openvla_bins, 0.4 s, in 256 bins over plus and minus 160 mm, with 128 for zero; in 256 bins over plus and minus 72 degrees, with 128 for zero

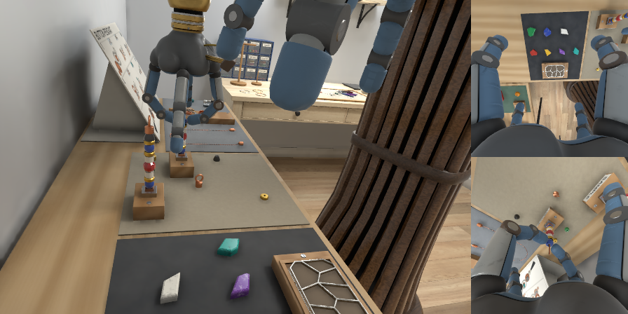R -111 -71 617, -12 90 42, -99 -8 -12, 16, tips 0 -18 162, 127 0 172, 0 18 162, -134 0 167. L 86 -60 217, -24 89 39, -82 -40 42, 195, tips 0 110 179, 110 0 179, 0 -110 179, -110 0 179. Camera 319, 12 -90 -42

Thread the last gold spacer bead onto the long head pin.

129 123 126 128 128 128 30 128 126 129 141 128 118 128 129 129 121 128 122 128 128 128 128 128 128 255 128 128 128 128 128 128 128 128 128 128 128 128
